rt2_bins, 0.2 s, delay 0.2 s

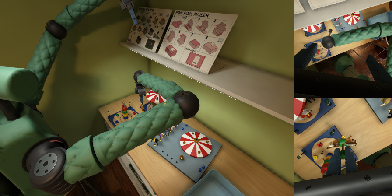R 760 -13 275, 1 -1 -100, -57 -82 0, 11. L 740 -30 833, 12 -33 -94, -71 -69 15, 110. Base. Camera 88 -685 968, 60 55 -58, 66 -75 -4

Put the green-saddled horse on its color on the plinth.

0 98 152 134 128 127 111 255 128 128 128 128 128 128 0 128 128 128
